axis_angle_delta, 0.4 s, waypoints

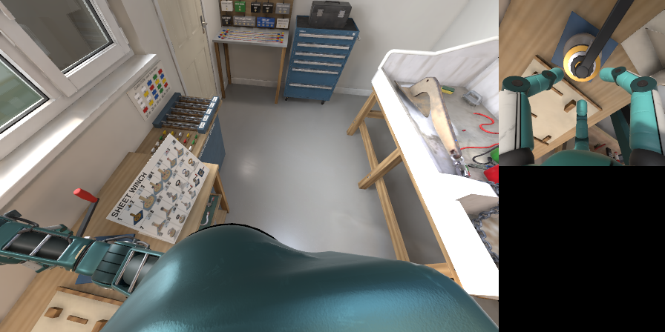R 378 530 246, 5 4 -100, -26 -97 -5, 59, tips 0 -38 152, 33 19 153, -33 19 152. Base. Camera 96 -26 832, 53 -19 -83, -33 -94 0

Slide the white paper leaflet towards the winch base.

position: 0.0 0.0 0.8; rotation: -1.00 0.03 -0.05 0.3; gripper: 6.1; thumb: 0.0 0.0 0.0; index: 0.1 0.0 0.0; middle: -0.1 0.0 0.0
base: 0.0 0.0 0.0
